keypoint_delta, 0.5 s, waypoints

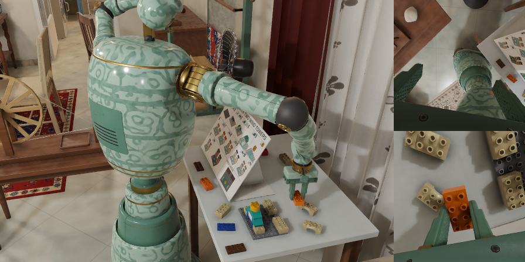R 358 865 1055, 0 100 -2, -100 0 -8, 30. L -165 446 1596, -1 100 1, 76 1 -65, 110. Base. Camera 932, -1 49 87, 100 1 0

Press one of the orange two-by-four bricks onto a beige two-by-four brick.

R409503500487500505508499496 L499500501502499497503503498 B500500500
